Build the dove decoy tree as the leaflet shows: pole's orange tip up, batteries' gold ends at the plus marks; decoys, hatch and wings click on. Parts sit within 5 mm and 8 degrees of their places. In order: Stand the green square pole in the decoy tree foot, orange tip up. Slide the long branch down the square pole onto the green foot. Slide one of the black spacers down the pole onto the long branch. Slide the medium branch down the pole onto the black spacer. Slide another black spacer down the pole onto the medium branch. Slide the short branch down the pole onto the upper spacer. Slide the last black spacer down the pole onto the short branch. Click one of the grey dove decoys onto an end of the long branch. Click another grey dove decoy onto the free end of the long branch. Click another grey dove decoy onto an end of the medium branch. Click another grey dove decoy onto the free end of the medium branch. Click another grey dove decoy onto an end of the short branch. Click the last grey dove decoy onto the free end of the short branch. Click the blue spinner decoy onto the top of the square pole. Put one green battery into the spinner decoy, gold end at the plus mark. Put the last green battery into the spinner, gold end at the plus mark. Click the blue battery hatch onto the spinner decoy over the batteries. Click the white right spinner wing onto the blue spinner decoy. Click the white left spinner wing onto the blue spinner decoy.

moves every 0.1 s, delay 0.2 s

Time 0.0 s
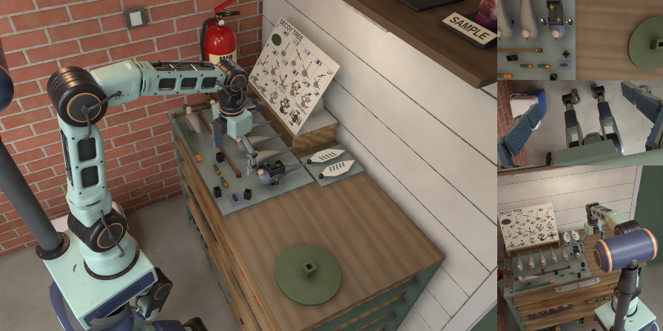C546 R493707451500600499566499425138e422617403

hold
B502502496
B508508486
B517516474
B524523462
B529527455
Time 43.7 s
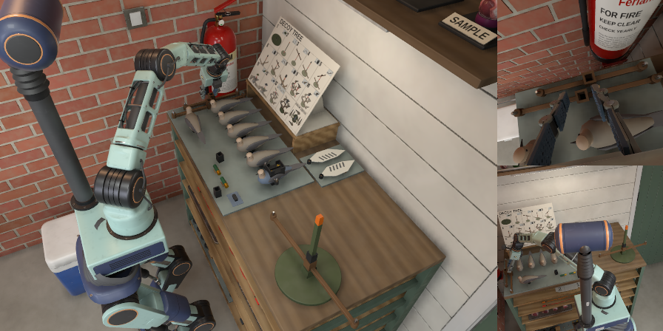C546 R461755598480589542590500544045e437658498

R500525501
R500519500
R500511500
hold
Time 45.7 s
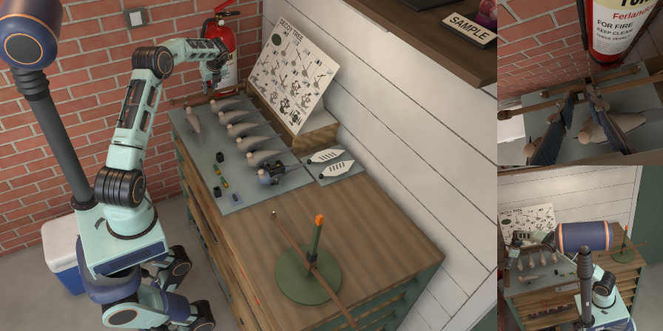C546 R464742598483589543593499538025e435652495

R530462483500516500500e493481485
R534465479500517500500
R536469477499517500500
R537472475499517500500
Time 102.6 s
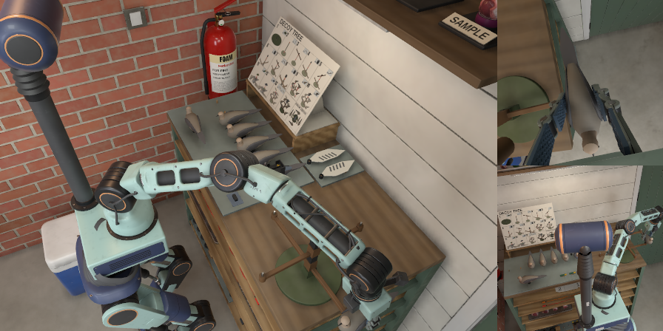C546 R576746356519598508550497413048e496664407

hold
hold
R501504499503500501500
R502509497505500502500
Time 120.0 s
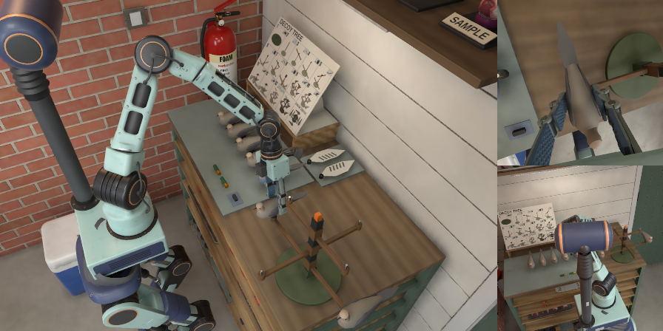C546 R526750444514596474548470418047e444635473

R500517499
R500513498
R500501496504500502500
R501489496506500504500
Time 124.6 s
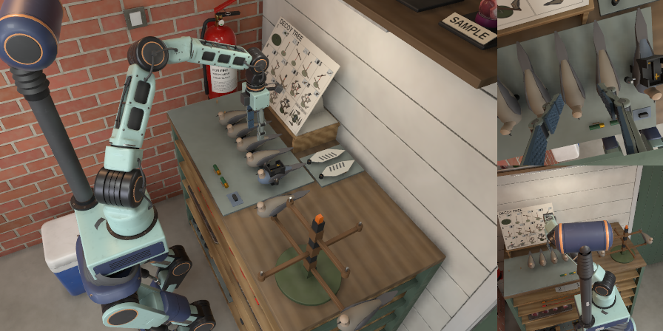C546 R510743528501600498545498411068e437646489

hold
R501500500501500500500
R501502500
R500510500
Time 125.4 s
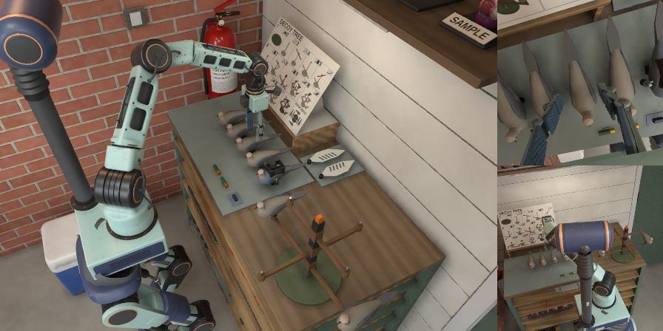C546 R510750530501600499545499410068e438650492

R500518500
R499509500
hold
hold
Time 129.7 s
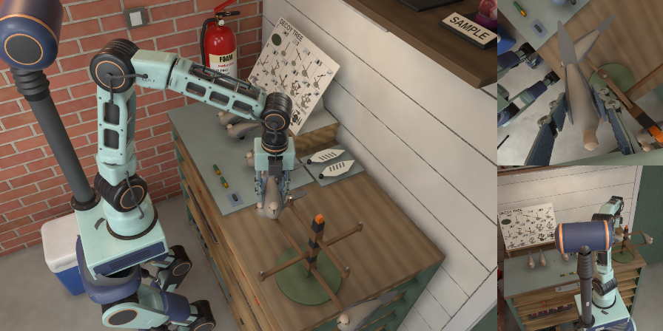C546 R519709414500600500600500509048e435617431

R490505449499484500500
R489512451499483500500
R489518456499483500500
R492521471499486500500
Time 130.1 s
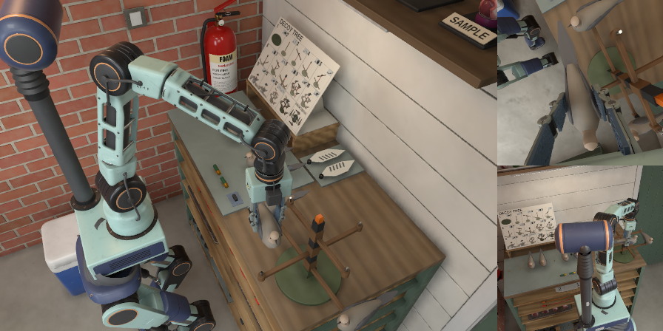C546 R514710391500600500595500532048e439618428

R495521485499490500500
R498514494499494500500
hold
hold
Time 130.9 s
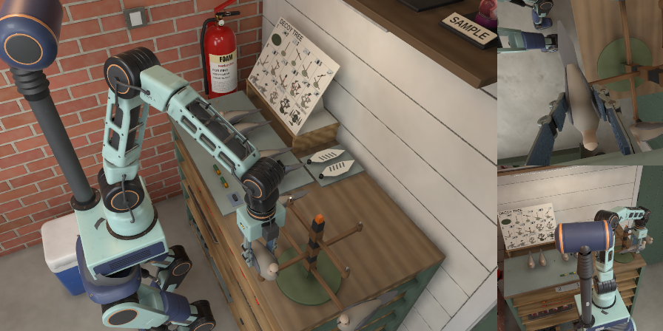C546 R511721380500600500587501550048e444619428

R500515500
R498514498501500497500
R496514496503500494500
R495514496504500493500
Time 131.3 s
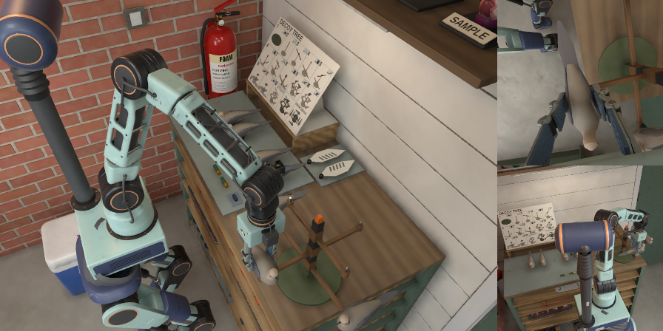C546 R511728380501600500587499550048e447620428

R496515497503500494500
R498517499502500496500
R499519500502500498500
R500517502
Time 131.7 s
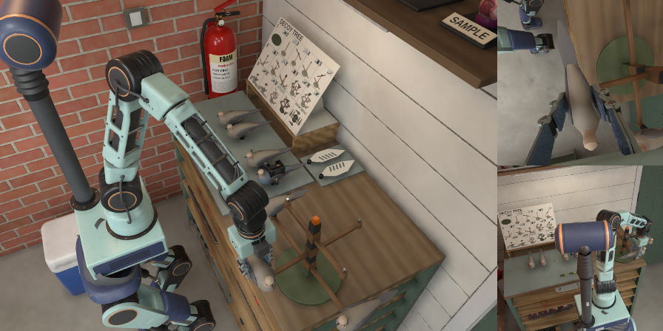C546 R509732378510599505586489550048e445619425

R501514503
R503505504500499504500
R504495504499499507500
R506490505498499508500
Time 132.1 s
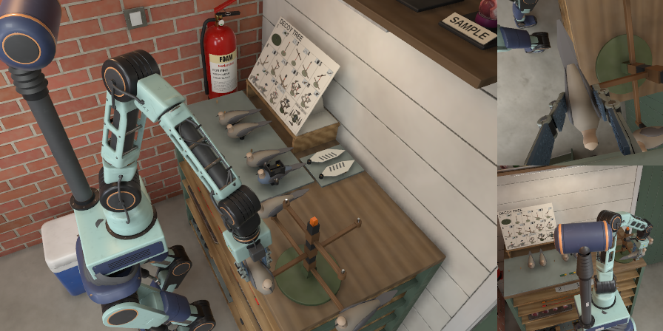C546 R508733378512599504586487549048e444619425

R506487505496499509500
R506487505496500508500
R505490504497500506500
R503494502
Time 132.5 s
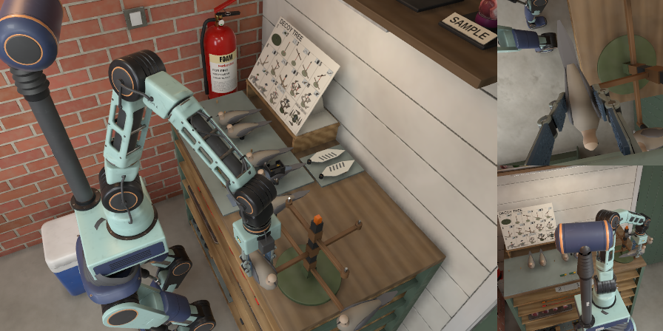C546 R511727380499600499587502550048e448621428

R501498501500499501500
hold
hold
R498504499501500498500
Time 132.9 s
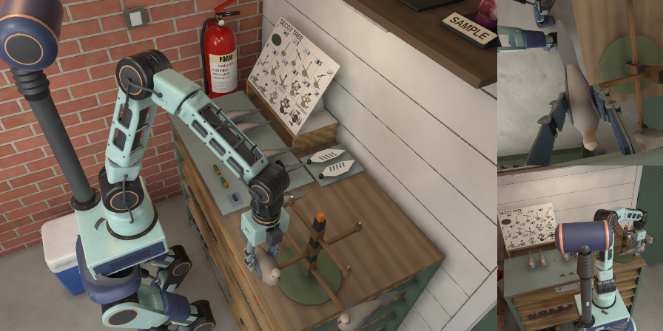C546 R512726380496600497587505550048e449621429

R496508498502499495500
R494509497503499495500
R495507498503500496500
R497504499501500497500
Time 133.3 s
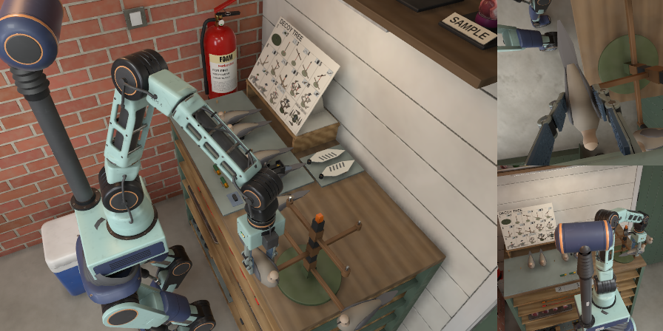C546 R511729379502600500586498550048e446620427

R499502499500500499515
hold
hold
hold
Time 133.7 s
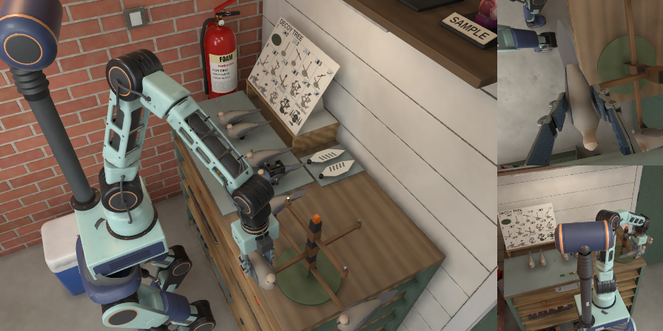C546 R510730379505600501586495550061e445620426

hold
hold
R500487500
R501473501
R503464504500503500500
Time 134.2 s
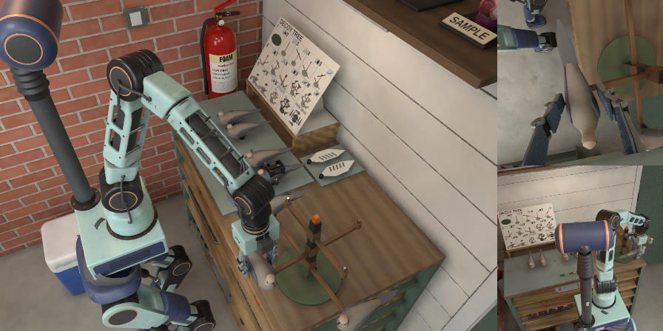C546 R510729379504600501586496550063e444619426

R507462509501507500500
R515469519501512499500
R523478530501515499500
R526487539501516499500
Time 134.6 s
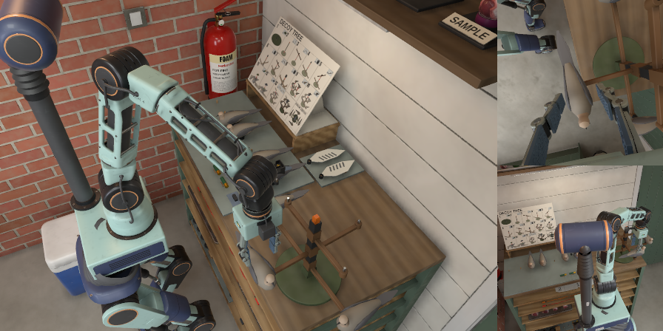C546 R512714382506600501590494543063e437617425

R526494544500516499500
R524498546500516499500
R522501546501515499500
R519504547501515498500
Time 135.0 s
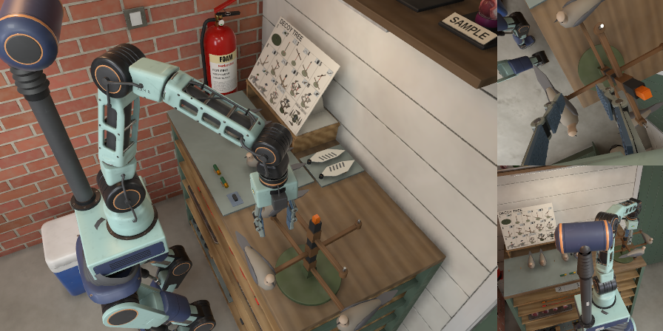C546 R524709399507600500598493520063e439618429

R516506547501515498500
R514507549501515498500
R513509550500515498500e506505522
R510510549500515499500
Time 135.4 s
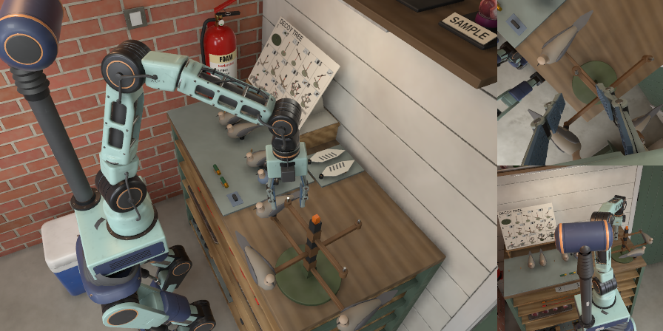C546 R533711423510599498599490494063e441619436

R507511549501514499500
R505512548501514498500
R502512548500514498500
R500513550500514499500
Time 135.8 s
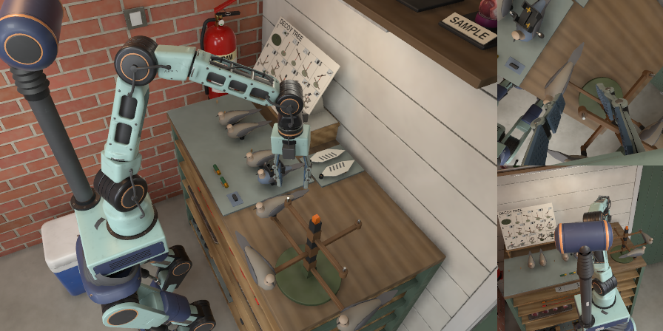C546 R536715442511599496596488475063e444622446

R498514549500514499500e501510528
R495515548500514499500e498511529
R493515548500514498500e497512529
R491516547500515498500
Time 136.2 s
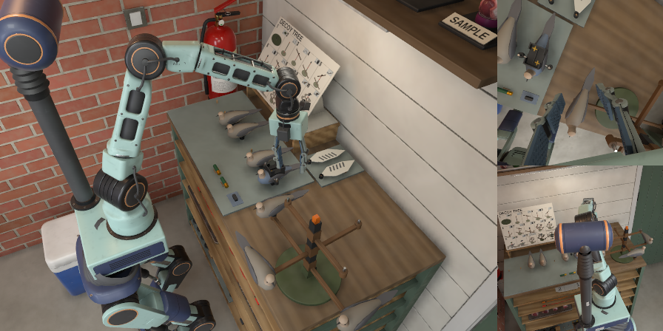C546 R536721464512599492588486455063e444627458

R489517545500514499500
R486518547500514499500
R485518546500514499500
R483518543500514499500
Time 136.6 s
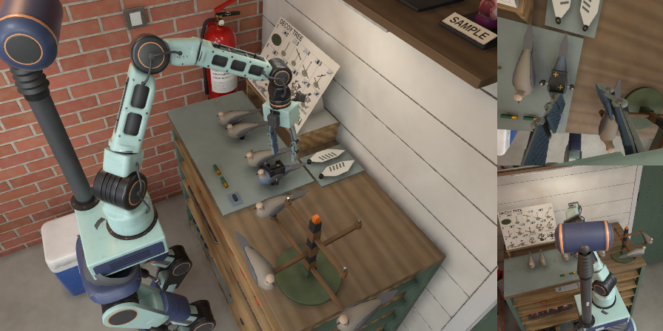C546 R531729487512599488574483435063e442633471

R480520542500515499500e490520529
R479521539499516499500
R479522535499515499500
R484520525500513500500
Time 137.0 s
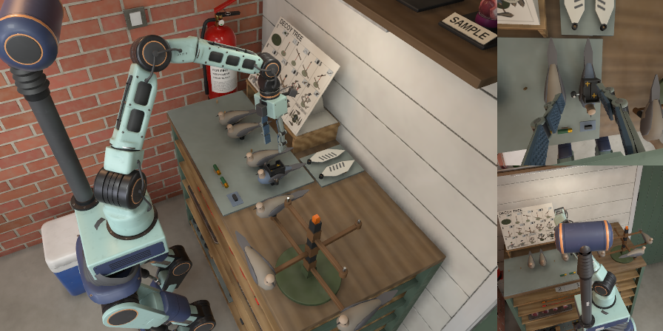C546 R524736504512598485559481422063e438641483

R491514514500510500500
R496508506
hold
R500500499501500500500
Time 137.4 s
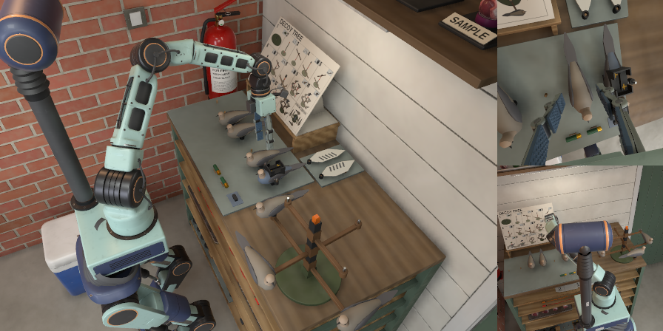C546 R518744513509598482544480412063e437647489

hold
R501501500
R501510498
R502520496
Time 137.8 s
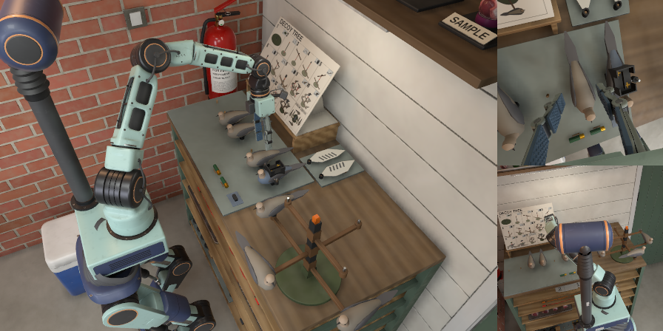C546 R518744513509598483544480412063e437647489

R503529494500501500500
R503533493
R502527495
R501518497e502508506
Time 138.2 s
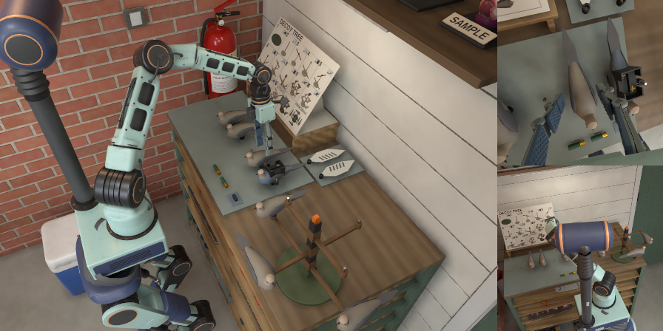C546 R519756511509598482543480412063e440650491

R501508498
hold
R500500500
R500500500500500500460
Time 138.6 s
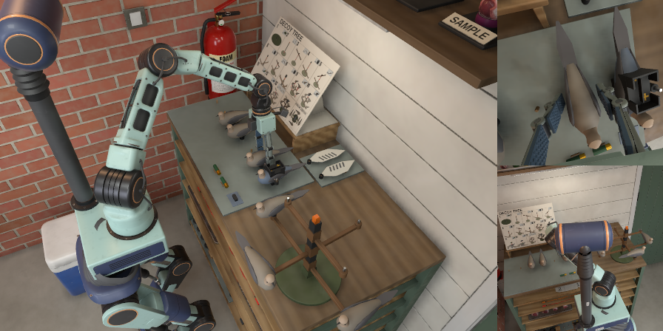C546 R519761510509598482543480412063e440652493

R500500500500500500460
R500500500500500500460
R500500500500500500460
R500500500500500500490
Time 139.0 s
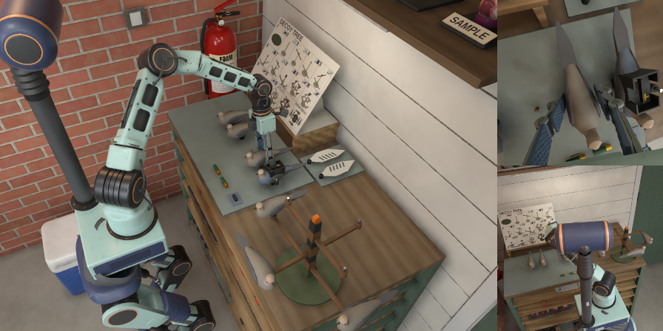C546 R519761510509598483543480412049e440652493

R500500500500500500490
R500500500500500500490
hold
hold
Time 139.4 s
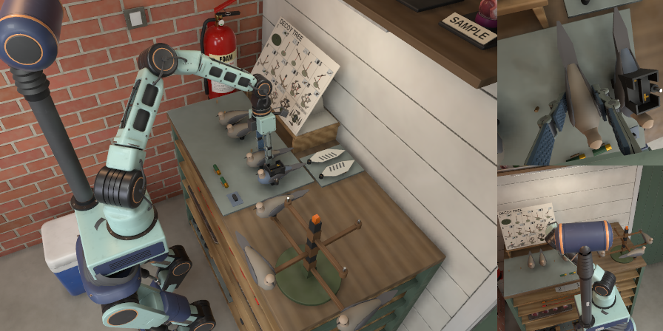C546 R519761510509598483543480412048e440652493

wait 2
R500486500
R501470500500499500500
R507458496500493500500
R515455491499487500500
R524457484499484500500
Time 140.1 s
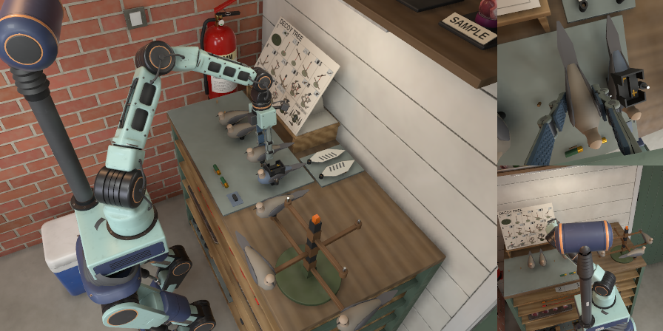C546 R520750510511598483547480414048e439647489

R531464478499482500500e512487483
R535470473499482500500e515490483
R536473470499482499500e517490481
R535477468499482499500e517491480
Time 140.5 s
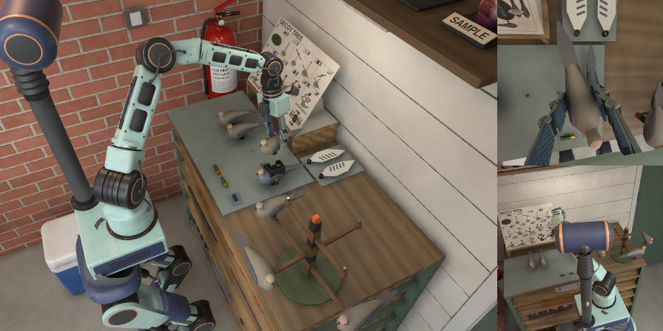C546 R533733500514598485568479430048e444641481

R536478465499481499500e518491478
R534482464500481499500e518493478
R535482461500481498500
R533484459500482498500
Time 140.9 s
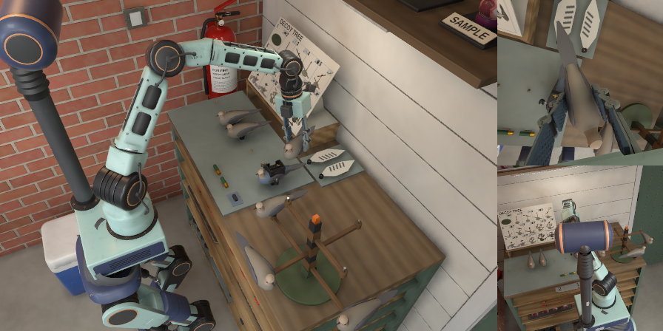C546 R548724485519598489585478452048e452637471

R531486458499481499500
R530488457499481499500
R528489456500481499500
R526489455500481498500
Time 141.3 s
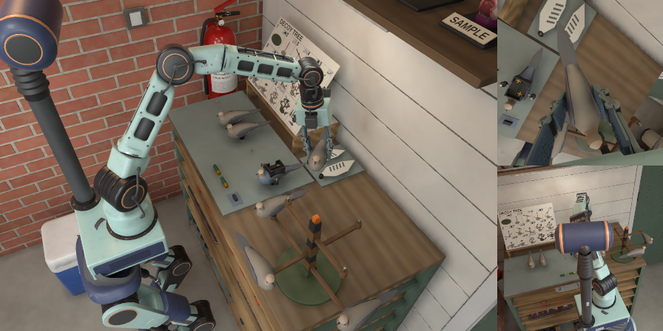C546 R564717464522597495596477481048e461635460

R523491456500482498500
R521493455500481499500e517503476
R520496454500481499500
R517498455500481498500
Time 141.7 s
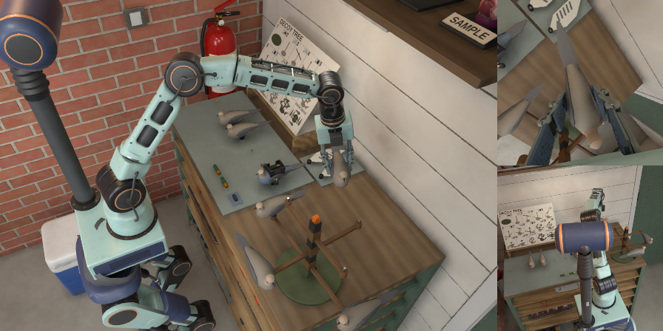C546 R573714447524597501597476506048e469635448

R514499456500481498500
R512502459500481499500
R509506465500482499500
R505509475500485499500
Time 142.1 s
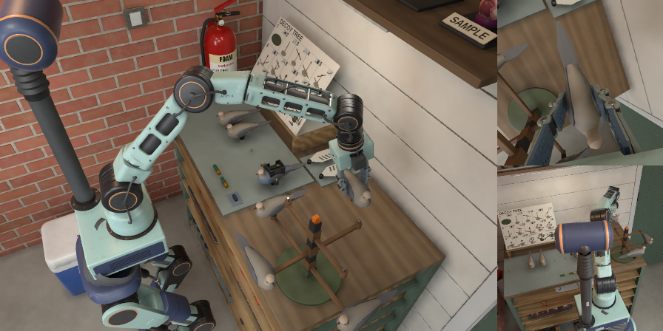C546 R579714427524597508591475533048e476638435

R502509486500489499500
R501506495
hold
R500499500499500500500
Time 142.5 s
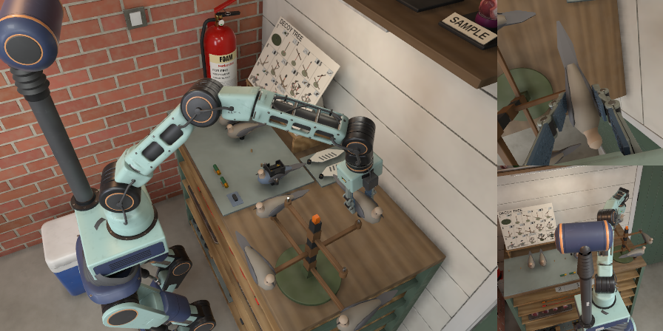C546 R581717420523597512584474548048e479640430

hold
R500500500
R500502500
R499508500
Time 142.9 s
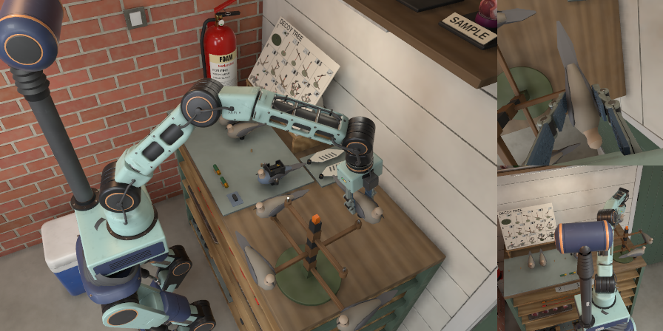C546 R581717420523597512584474548048e479640430

R499515499
R500518499
R502517500499500501500
R504517501498500505500
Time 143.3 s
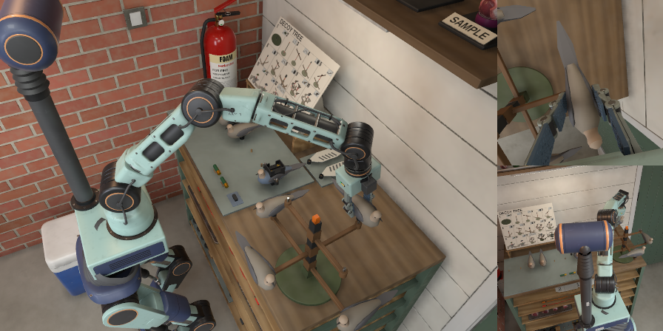C546 R581724420523597512584475548048e480641430

R508516503496500508500
R509516502495500508500
R507517503496500507500
R504518502497500505500
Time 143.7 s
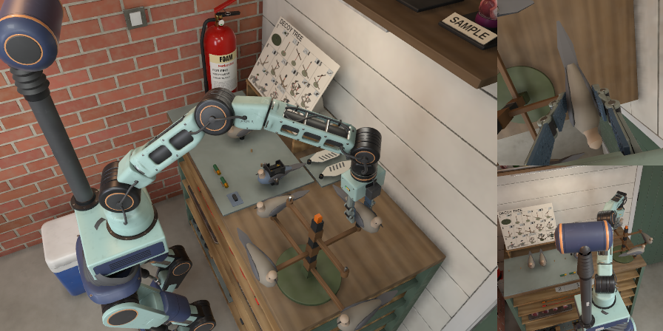C546 R584730421513599507586485549048e488650431

R501520500498500505500
R500524499499500504500e509515504
R499528498499500503500
R498527498
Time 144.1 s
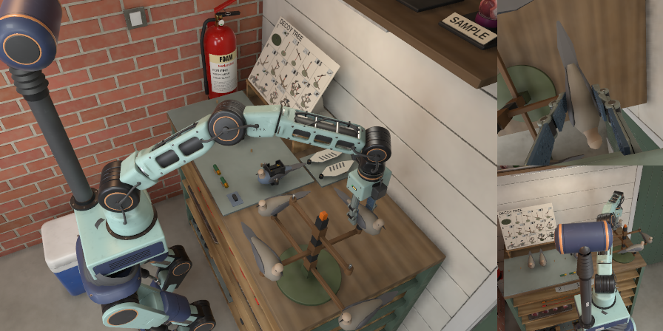C546 R585733422508600502586492550048e494657432

R497524497
R496516497503500502500
R496506496504500500500
R495497496504500498500
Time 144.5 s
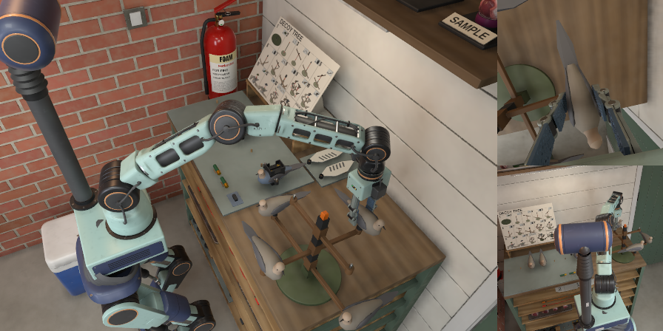C546 R585733422509600502586491550048e493657433

R494489496504500496500
R493486495505500494500
R492486495505500494500
R494486497503500495500
